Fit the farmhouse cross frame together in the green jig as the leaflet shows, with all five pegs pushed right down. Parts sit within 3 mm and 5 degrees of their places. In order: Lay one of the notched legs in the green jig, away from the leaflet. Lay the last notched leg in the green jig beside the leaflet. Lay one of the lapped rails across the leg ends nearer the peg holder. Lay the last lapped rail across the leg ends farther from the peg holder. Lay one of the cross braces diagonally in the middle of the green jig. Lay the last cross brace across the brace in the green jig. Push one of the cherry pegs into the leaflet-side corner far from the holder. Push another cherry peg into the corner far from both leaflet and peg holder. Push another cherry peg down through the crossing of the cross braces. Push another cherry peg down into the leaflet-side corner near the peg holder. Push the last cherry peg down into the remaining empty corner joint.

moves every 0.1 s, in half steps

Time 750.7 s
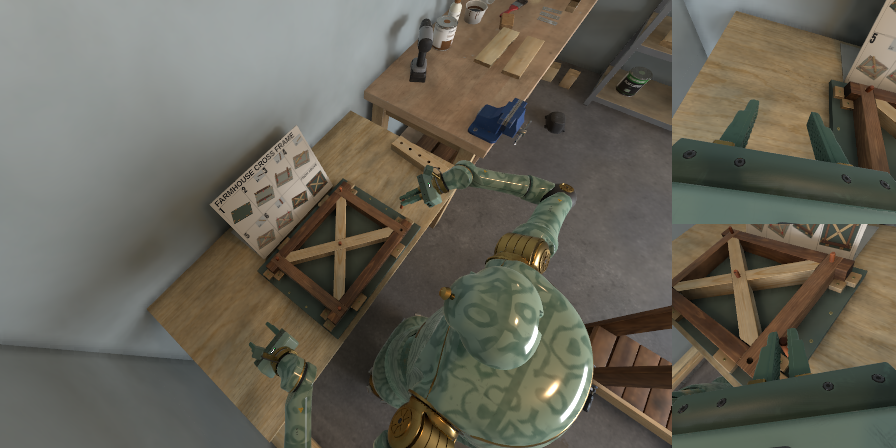C564 R548734382420558488485501599010e661704367 L433729273435557550562500579060e476712175

R494498396500460500500
R495516423500472502500
R499534453500482502500
R501528480
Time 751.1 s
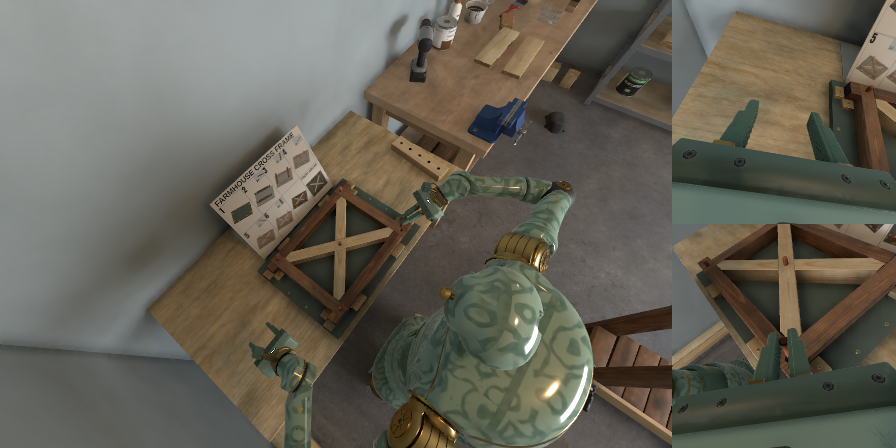C564 R547738366424558471465500594010e660703368 L433729273435557550562500579060e476712175

R501512494
hold
hold
hold
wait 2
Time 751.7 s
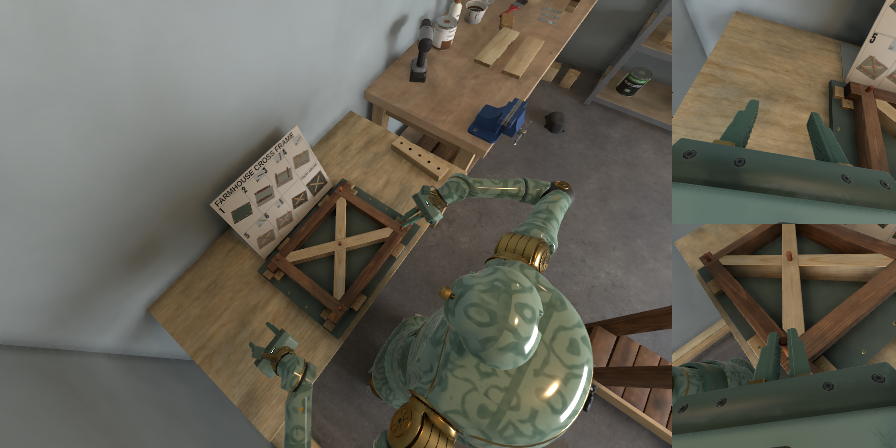C564 R547739365424557470464500593010e660703368 L433729273435557550562500579060e476712175

hold
hold
R502508502e497492504
R504516503500498498500e497490506
R504522501
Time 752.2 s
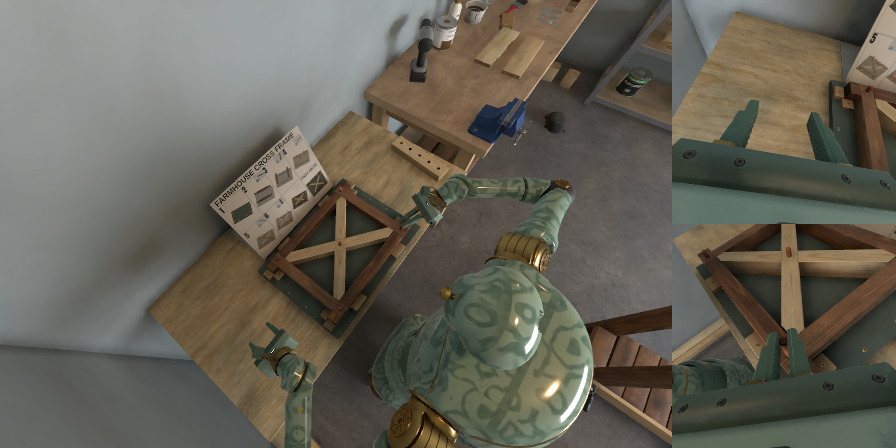C564 R548742366424558470463501593010e660702369 L433729273435557550562500579060e476712175

R502526500
R500532500
R500534500
R500534500
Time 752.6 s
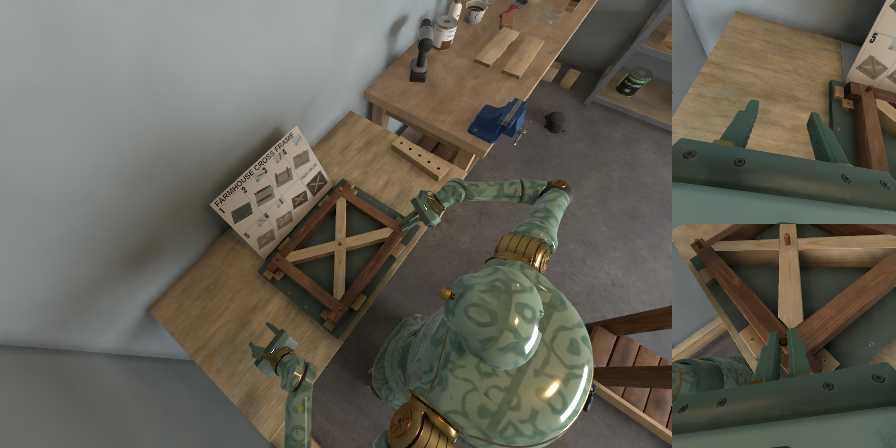C564 R548748366425558469463501593010e659703369 L433729273435557550562500579060e476712175

R500532500
R500520500
R502508500
hold
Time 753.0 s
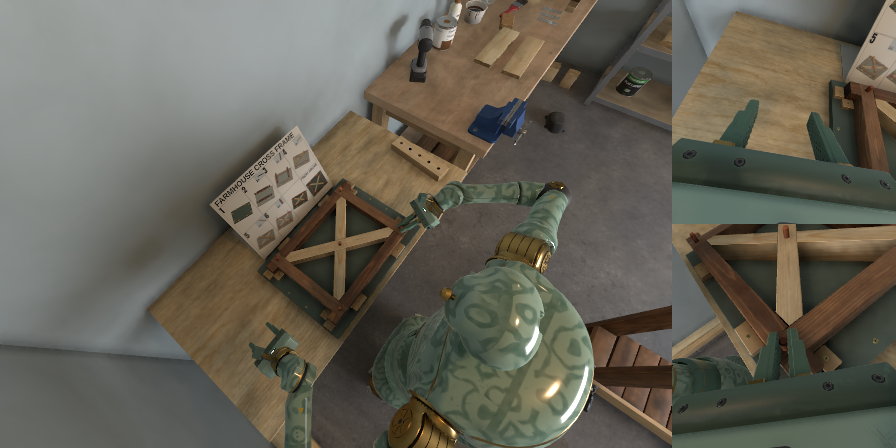C564 R548751366424557470463500593010e659705369 L433729273435557551562500579060e476712175

hold
R502506500500500498520
hold
hold
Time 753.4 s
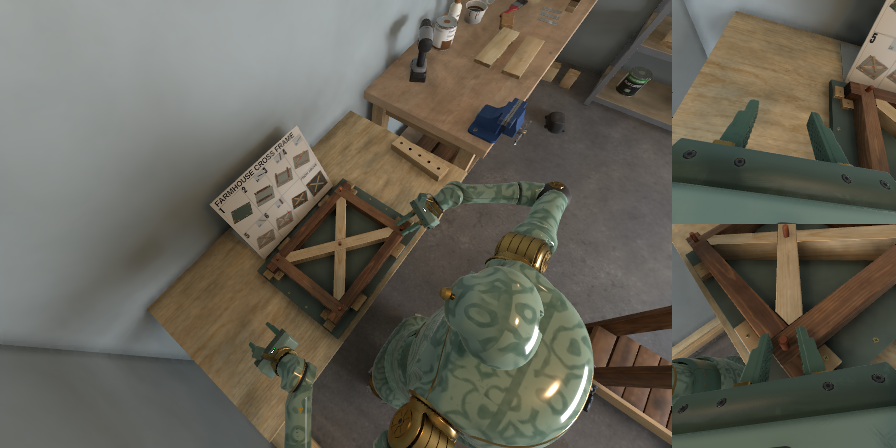C564 R548751366424558469463501593030e659705369 L433729273435557550562500579060e476712175

hold
R502500500
R506480501
R516456504500500500505
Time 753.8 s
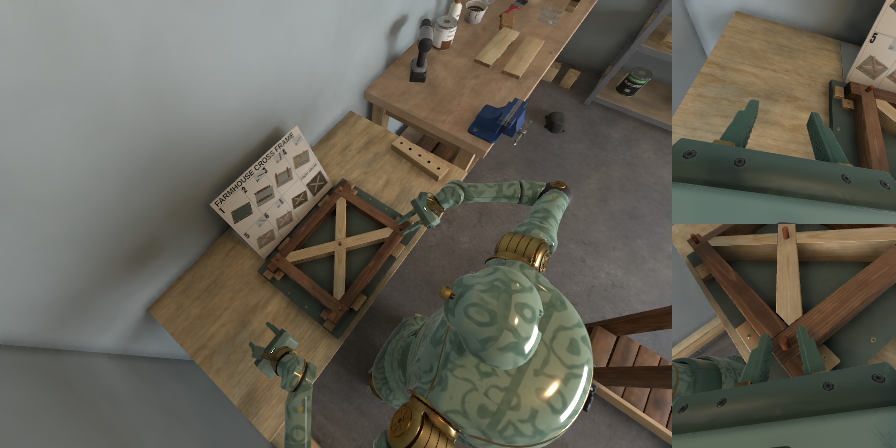C564 R548749366424558469463501593030e659704369 L433729274435557550562500579060e476712175

R535440511
R556436518500500500508
R571442524
R579448527500500500507
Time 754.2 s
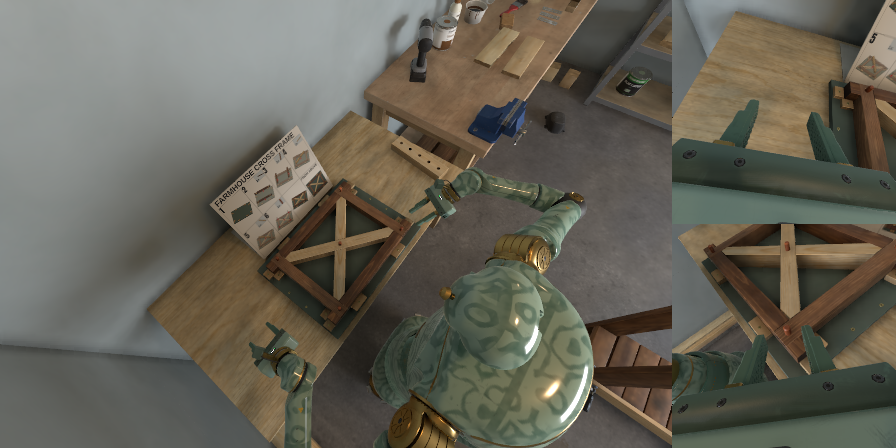C564 R561736370424558470463500593049e667706359 L433729273435557551562500579060e476712175

R581450528
R581452528498500500507
R581452528
R577454527500498500503
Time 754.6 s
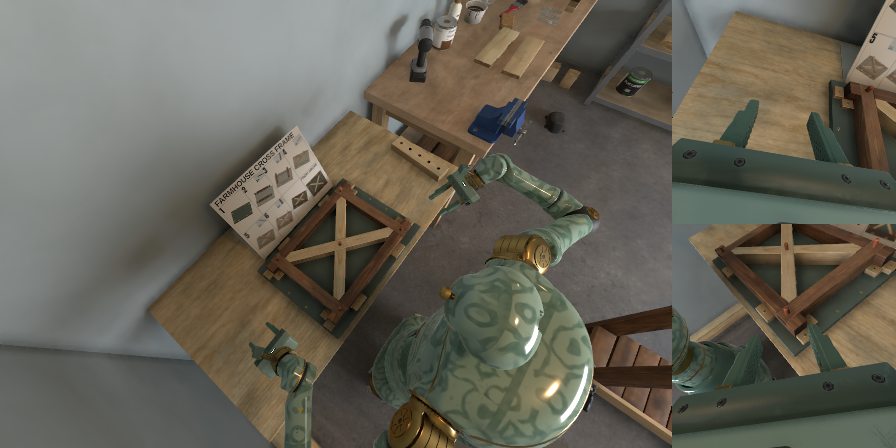C564 R575728376424558470464501593056e674708349 L433729273435557551562500579060e476712175

R564462521
R546472515
R525484508
hold
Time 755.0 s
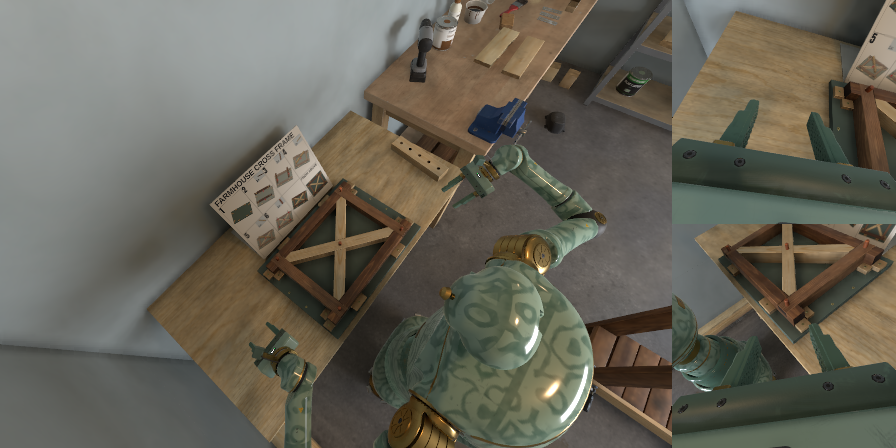C564 R586722379424558470463501593059e676707345 L433729273435557551562500579060e476712175

hold
hold
hold
hold
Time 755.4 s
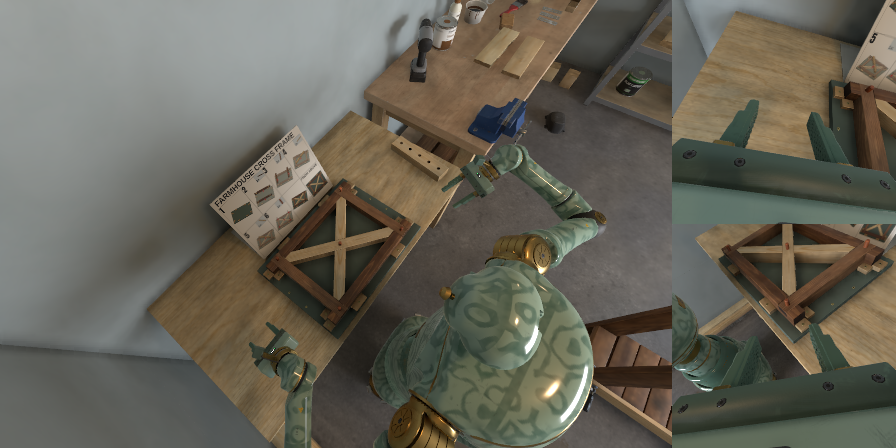C564 R586722379424558469463501593059e676706345 L433729273435557550562500579060e476712175

hold
hold
hold
hold
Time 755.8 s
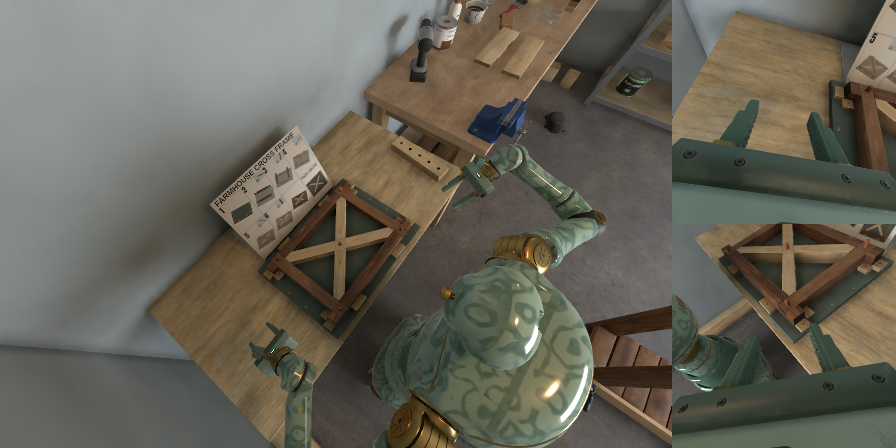C564 R586722379424558469463501593059e676706345 L433729273435557550562500579060e476712175

done
